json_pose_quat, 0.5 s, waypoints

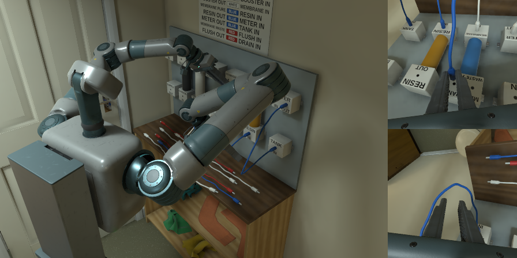R 481 -260 277, 28 -64 -72, 62 69 -37, 25. L 732 -49 442, 53 -46 -71, 27 89 -38, 14. Base. Camera -459 -746 1042, 69 50 -52, 58 -81 -2
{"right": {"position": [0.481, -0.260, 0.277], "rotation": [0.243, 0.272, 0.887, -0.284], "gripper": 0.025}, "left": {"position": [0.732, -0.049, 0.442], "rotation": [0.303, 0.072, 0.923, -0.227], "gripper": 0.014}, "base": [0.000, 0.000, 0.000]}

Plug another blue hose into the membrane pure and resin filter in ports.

{"right": {"position": [0.478, -0.261, 0.277], "rotation": [0.238, 0.278, 0.885, -0.287]}, "left": {"position": [0.739, -0.051, 0.440], "rotation": [0.305, 0.071, 0.922, -0.229], "gripper": 0.000}}
